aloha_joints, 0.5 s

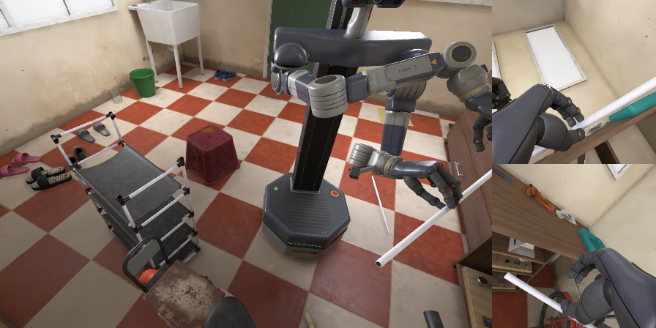R joints -22 105 -76 69 53 -75 52, 452 282 1030, 30 17 -94, 72 61 34, 34, tips 15 23 124, 24 72 125, 6 72 125, -10 40 66, -22 39 60. L joints -5 29 -36 97 -83 -80 65, 568 160 950, 74 57 -36, -25 -28 -93, 7, tips 15 -34 125, 24 -55 126, 6 -56 125, -10 -43 56, -22 -42 51. Torso joints 402. Base. Camera 976 -272 1392, -74 -7 -67, -11 99 1
[-0.094, 0.509, -0.623, 1.701, -1.455, -1.400, 1.131, 0.07, 0.015, -0.034, 0.125, 0.024, -0.055, 0.126, 0.006, -0.056, 0.125, -0.010, -0.043, 0.056, -0.022, -0.042, 0.051, -0.384, 1.840, -1.326, 1.205, 0.919, -1.315, 0.908, 0.35, 0.015, 0.023, 0.124, 0.024, 0.072, 0.125, 0.006, 0.072, 0.125, -0.010, 0.040, 0.066, -0.022, 0.039, 0.060, 0.402, 0.000, 0.000, 0.000]

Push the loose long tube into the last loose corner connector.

[-0.095, 0.509, -0.624, 1.703, -1.456, -1.401, 1.130, 0.00, 0.018, -0.048, 0.121, 0.022, -0.048, 0.124, 0.006, -0.052, 0.123, -0.010, -0.043, 0.055, -0.021, -0.041, 0.052, -0.384, 1.841, -1.326, 1.207, 0.919, -1.316, 0.910, 0.36, 0.015, 0.022, 0.124, 0.024, 0.072, 0.125, 0.006, 0.072, 0.125, -0.010, 0.040, 0.066, -0.021, 0.040, 0.060, 0.402, 0.038, -0.078, -0.281]
